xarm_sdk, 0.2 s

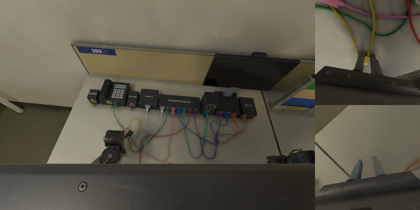R 197 -530 75, 0 1 -100, 42 91 0, 30. L 284 209 14, -9 13 -99, -82 -57 0, 19. Base. Head 0 60. Camera 118 0 829, 50 0 -87, 0 -100 0
right.set_servo_cartesian([196.8, -529.9, 75.4, 179.7, -0.3, 155.1])
right.set_gripper_position(235)
left.set_servo_cartesian([284.3, 209.1, 13.9, 180.0, 9.0, -55.5])
left.set_gripper_position(144)
base.move(0.0, 0.0, 0.0)
head.move(0.0, 60.0)

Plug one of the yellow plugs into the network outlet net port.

right.set_servo_cartesian([196.3, -530.1, 75.4, 179.7, -0.3, 155.1])
left.set_servo_cartesian([284.2, 208.9, 14.0, 180.0, 8.9, -55.5])
left.set_gripper_position(0)
base.move(0.1, 0.0, 0.0)
head.move(0.0, 59.8)
